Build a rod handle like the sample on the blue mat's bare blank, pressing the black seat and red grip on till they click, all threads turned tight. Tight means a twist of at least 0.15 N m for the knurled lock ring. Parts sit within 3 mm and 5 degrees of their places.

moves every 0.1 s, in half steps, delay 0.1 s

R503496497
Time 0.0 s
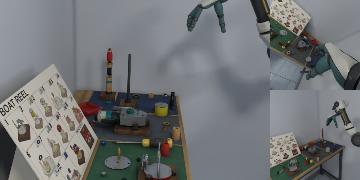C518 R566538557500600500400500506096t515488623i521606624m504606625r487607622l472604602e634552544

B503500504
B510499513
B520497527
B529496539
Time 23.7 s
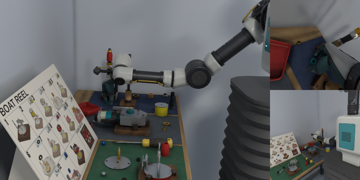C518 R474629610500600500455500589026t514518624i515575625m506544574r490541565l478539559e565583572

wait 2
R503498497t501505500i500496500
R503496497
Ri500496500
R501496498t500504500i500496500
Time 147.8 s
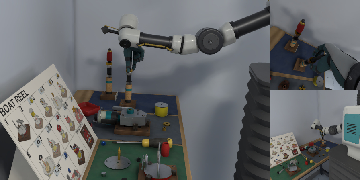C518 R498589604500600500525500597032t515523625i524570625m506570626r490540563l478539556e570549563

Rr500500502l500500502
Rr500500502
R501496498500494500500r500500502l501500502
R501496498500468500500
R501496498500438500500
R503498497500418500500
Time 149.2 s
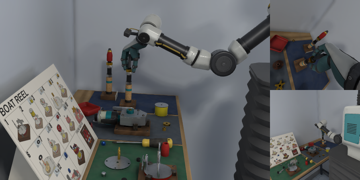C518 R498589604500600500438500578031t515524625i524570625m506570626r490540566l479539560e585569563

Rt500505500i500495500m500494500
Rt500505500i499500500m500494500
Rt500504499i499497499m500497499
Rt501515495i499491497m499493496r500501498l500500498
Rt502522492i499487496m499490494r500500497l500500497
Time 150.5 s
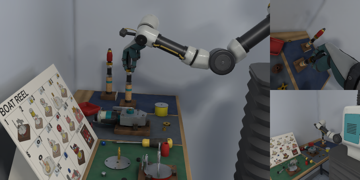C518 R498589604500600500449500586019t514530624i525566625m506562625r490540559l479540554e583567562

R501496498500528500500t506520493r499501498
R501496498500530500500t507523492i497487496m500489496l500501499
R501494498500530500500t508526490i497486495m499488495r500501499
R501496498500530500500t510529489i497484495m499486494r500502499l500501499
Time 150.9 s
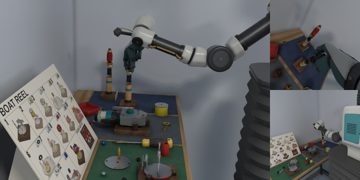C518 R498589604500600500470500595018t511531624i525565625m506562625r490541557l478541552e580564562

R501496498500530500500m499487494
R501494498500530500500t512529488
R501496498500530500500t513529488
R502496500500530500500
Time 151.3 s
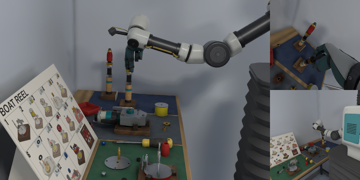C518 R498589604500600500489500599016t509532623i525564625m505561625r490543556l478542551e577560562

R502496500500530500500t515528488i496484494
R500494500500530500500
R498494499500530500500t516527488i496483493m500493497
R496494499500530500500
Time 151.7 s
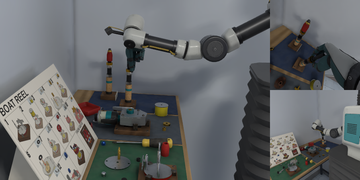C518 R498589604500600500510500600012t509533623i525564625m505557623r490543556l478542551e573555562

R496494499500522500500
R496494501t517526488i496481493m500497498
hold
hold
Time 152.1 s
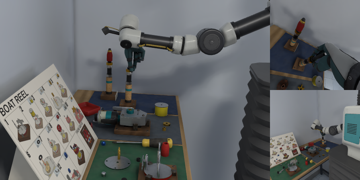C518 R499589603501600500524500597010t509534622i524565625m505555622r490543556l478542551e570549563

Rt518526489m500499500
Rt510514496i499489497
Rt500501500i500499500m500501500
Rt500498500i500502500m500502500
R494494501500500502500t501497500i500504500m500505501
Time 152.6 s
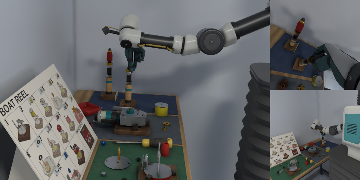C518 R499589603501600500524500597012t508533623i523566625m505554621r490543556l478542551e570549563

Rt503492500i500508500m500512502r500499502l500499501
Rt506491501i500506500m501515503r500498504l500498504
Rt508492501i501500500m501515503r500499503l501497504
Rt505497501m501506502r500499506l501499505
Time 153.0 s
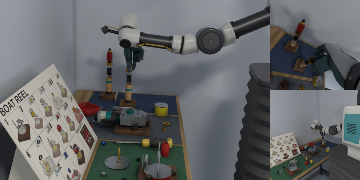C518 R497589604500600500524500597031t512524623i523573625m506567624r490541559l478540553e570549563

Rt501500501
Rm500498500r500499505l500500503
Rr500500502
Rr500500502l500500502
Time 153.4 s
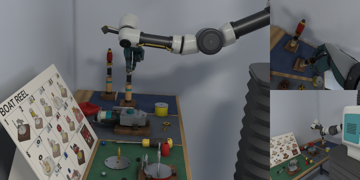C518 R498589604500600500524500597032t515523625i524570625m506570625r490540565l478539558e570549563

hold
R501494498t500497500i500504500m500504500
R501484498500496500500
R501470498500490500500
R503450497500482500500
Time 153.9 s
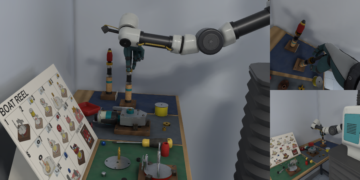C518 R497587604500600500523500597038t515520625i524573625m506574625r490540566l478539559e570549563

R503434497500478500500
R506432499500476500500
R510442498500474500500
R518466500500470500500
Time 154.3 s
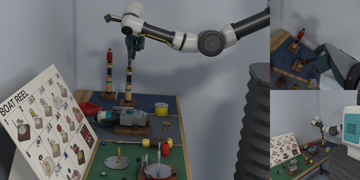C518 R498576604500600500508500600039t515520625i524574625m506574625r490540566l478539559e571551562

R525486500500466500500
R532500502500462500500
R535504501500462500500
R536506503502462500500
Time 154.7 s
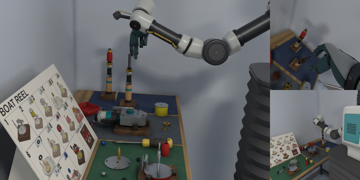C518 R503574604500600499484501599039t515520625i524574625m506574625r490540566l478539559e576558561

R536508503502460500500
R534510504500460500500
R534510504500460500500
R534510504500460500500
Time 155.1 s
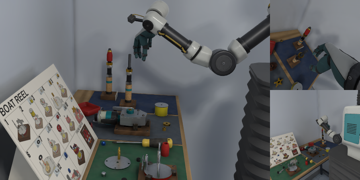C518 R510576606500600500458500591039t515520625i524574625m506574625r490540566l478539559e584568562

R534512506500460500500
R537514509500462500500
R538516513500462500500
R535524518500466500500
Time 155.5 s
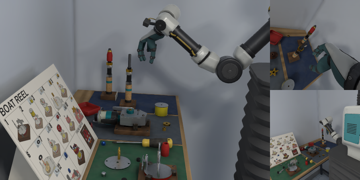C518 R516579607500600500435500576039t515520625i524574625m506574625r490540566l478539559e592576565

R531532517500470500500
R531540507500468500500
R534544496500466500500
R539544492500468500500
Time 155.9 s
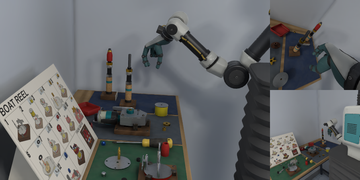C518 R522587610500600500419500559039t515520625i524574625m506574625r490540566l478539559e602582572

R542542494500474500500
R538534497500480500500
R532526496500488500500
R520512497
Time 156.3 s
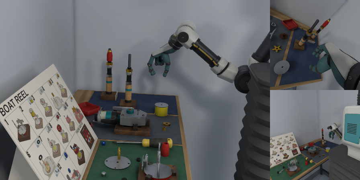C518 R530595610501600500410500544039t515520625i524574625m506574625r490540566l478539559e614588576

hold
hold
R500496498500500500500
hold
B499500502
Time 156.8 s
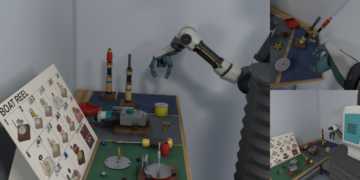C518 R532596609500600500410500544039t515520625i524574625m506574625r490540566l478539559e618589577

B498501509
B495501520
R503496497 B493502531
B490503542
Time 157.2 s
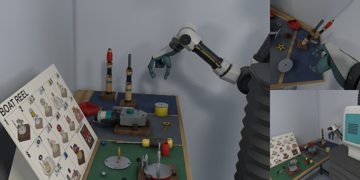C518 R529596605500600500408500540039t515520625i524574625m506574625r490540566l478539559e617589576

B487504552
B485504561
B483504567
B482505574
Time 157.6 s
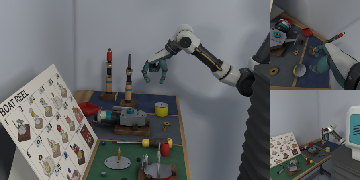C518 R523596584500600500403500525039t515520625i524574625m506574625r490540566l478539559e614589571

B481505578
B480505582
B479505583
B480505581
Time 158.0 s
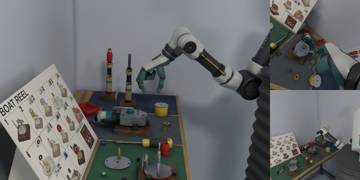C518 R519596553500600500400500502039t515520625i524574625m506574625r490540566l478539559e611589561

B481504580
B482504577
B482504572
B484504564
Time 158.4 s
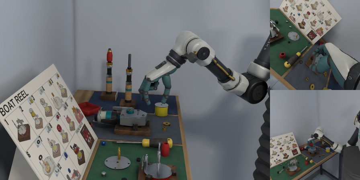C518 R522596522500600500402500480039t515520625i524574625m506574625r490540566l478539559e610589550

B486504556
B489504547
B491503536
B494502526
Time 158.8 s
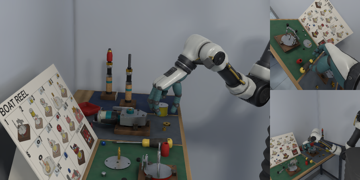C518 R529596501500600500406500465039t515520625i524574625m506574625r490540566l478539559e611589542

B497501515
hold
hold
R501498498
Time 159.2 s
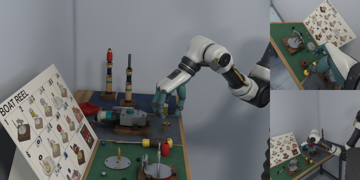C518 R531596496500600500408500461039t515520625i524574625m506574625r490540566l478539559e611589540

hold
hold
hold
R500510502500498500500
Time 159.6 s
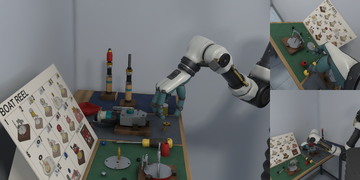C518 R531596496500600500408500461039t515520625i524574625m506574625r490540566l478539559e612589539

R500528506500494500500
R499548511500484500500
R497558513500474500500
R495560514498470500500
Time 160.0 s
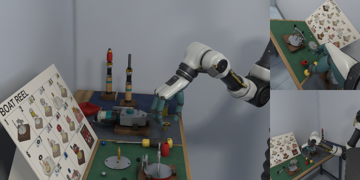C518 R530603497500600500411501455039t515520625i524574625m506574625r490540566l478539559e612590544

R497554511498472500500
R500544506500482500500
R500532500500490502500
R501518498
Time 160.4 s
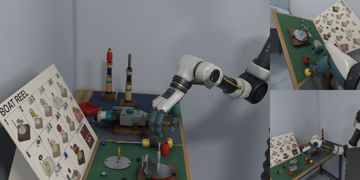C518 R529614500501600500419501441039t515520625i524574625m506574625r490540566l478539559e612590554

hold
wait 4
R500496500
hold
hold
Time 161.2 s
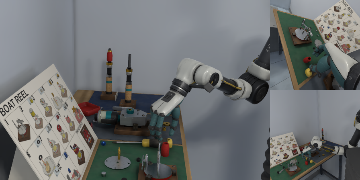C518 R529616499500600500420500440039t515520625i524574625m506574625r490540566l478539559e613590554

hold
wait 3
R505506488
R509518479
R509534479
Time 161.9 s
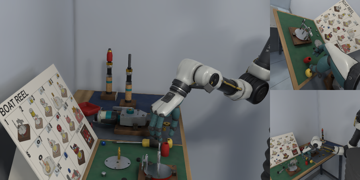C518 R529617498500600500420500440039t515520625i524574625m506574625r490540566l478539559e613590554

R505542488t500506500i500495500m500495500
R503540497
R502526500t500506500i500495500m500495500
R502510500t500505500i500495500m500495500
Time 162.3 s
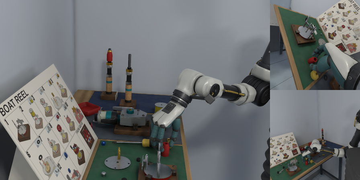C518 R530625496500600500420500440030t515525625i524569625m506570625r490540566l478539559e616591551

R504502499t500505500i500495500m500495500
Rt500505500i500495500m500495500
Rt500502500i500495500m500495500
Rt500503499i499498499m500499499
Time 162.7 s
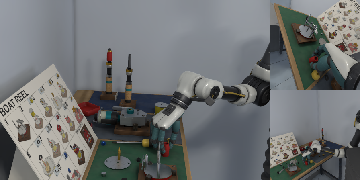C518 R530626496500600500420500440021t515529625i524565626m506565626r490540566l478539559e617591551

Rt501511497i499496499m500497498r500500498l501500498
Rt502518494i499494498m500494497r500500497
Rt502518494i499492497m500493497r500500497l501500497
Ri498490497m500492497r500500497
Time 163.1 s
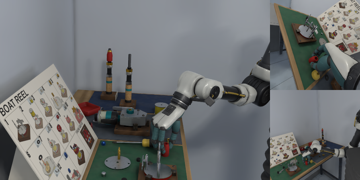C518 R530626496500600500420500440019t515531624i524564626m506564625r490540564l479539558e617591551

R498488499t501516495m500491497r500500497l501500498
R493472498500498500500r500500497l500500498
R482448492500494500500r500500497l500500498
R468426485500488500500
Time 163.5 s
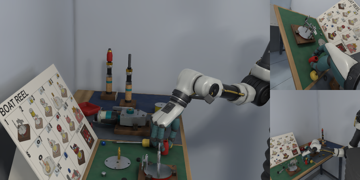C518 R529623496500600500420500439018t515531624i524564625m507564625r490540560l479539555e616591551

R451408479500484500500r500501497l500501498
R443400477500482500500
R438398476500482500500
R435400477500484500500i499491497r499501499l500501499
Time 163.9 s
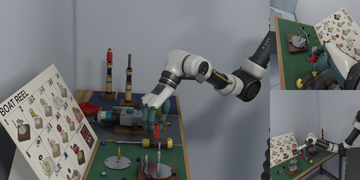C518 R521608493500600500426500432018t515531624i524564625m507564625r490541558l479540553e603586547

R433400480500484500500
R431400480500484500500
R432404482500484500500r500501499l500501499
R434408482498484500500
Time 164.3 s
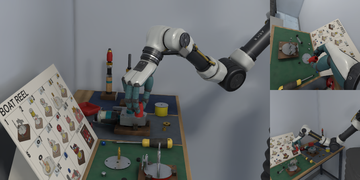C518 R505587488500600500436500423018t515531624i524564625m507564625r490542557l478541552e585574540

R447424484500488500500
R460440489500492502500
R480464493
hold
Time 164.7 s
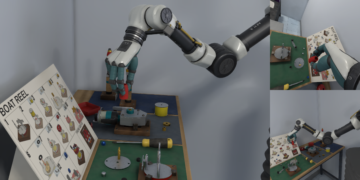C518 R495574485501600500442501419018t515531624i524564625m507564625r490542556l478542551e574560533

hold
hold
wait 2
B501499497
B505498488
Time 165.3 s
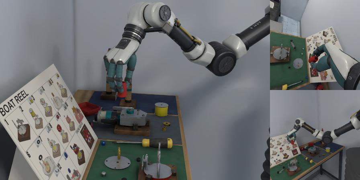C518 R494573485500600500442500419018t515531624i524564625m507564625r490542556l478542551e573559532

B510496475
B516493462
B521491450
B525489439
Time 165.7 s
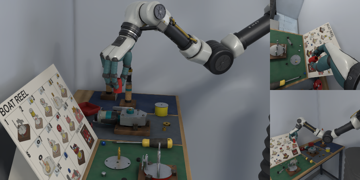C518 R489572495500600500437500423018t515531624i524564625m507564625r490542556l478542551e570559537

B527487431
B529485426
B531485423
R504494501 B531485421
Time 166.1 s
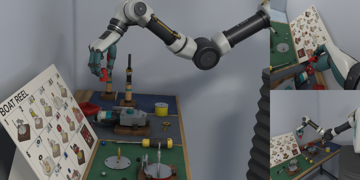C518 R475573528500600500423500436018t515531624i524564625m507564625r490542556l478542551e564559553

B530485423
B528486428
B526488434
B523490443
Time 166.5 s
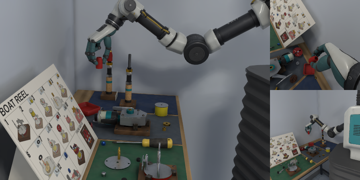C518 R469573568500600500411500455018t515531624i524564625m507564625r490542556l478542551e560559574

B519492454
B514494466
B508496479
hold
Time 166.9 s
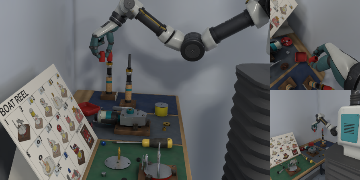C518 R469573594500600500405500468018t515531624i524564625m507564625r490542556l478542551e561559586

hold
hold
hold
hold
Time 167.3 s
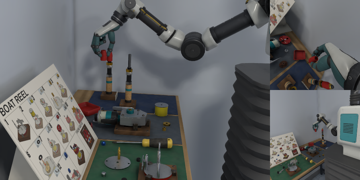C518 R470572596500600500405500469018t515531624i524564625m507564625r490542556l478542551e561559587

hold
hold
hold
hold
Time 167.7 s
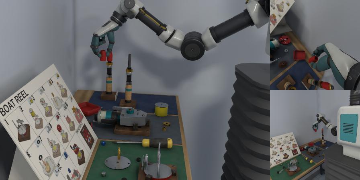C518 R469573596500600500405500469018t515531624i524564625m507564625r490542556l478542551e561559587

R517490502500502500500
R531480507500504500500
R543458514500510502500
R550442520500516500500
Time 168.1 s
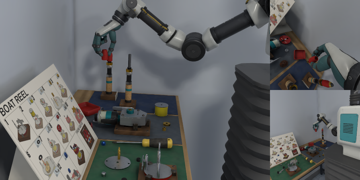C518 R472571597500600500404500470018t515531624i524564625m507564625r490542556l478542551e562560589

R558440525500516500500
R564452523500514500500
R566478518500514500500
R567502512500514498500
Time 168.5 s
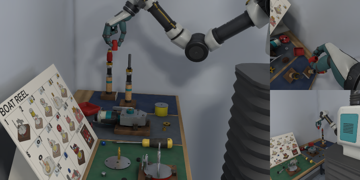C518 R482561602499600500402499480018t515531624i524564625m507564625r490542556l478542551e568562597

R555510507500510498500
R543504506500506498500
R523498502
R510498500
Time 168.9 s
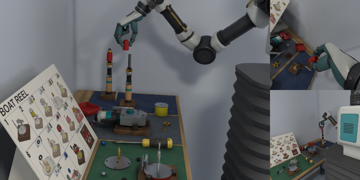C518 R493562605500600500401500488018t515531624i524564625m507564625r490542556l478542551e577565605

hold
hold
hold
hold
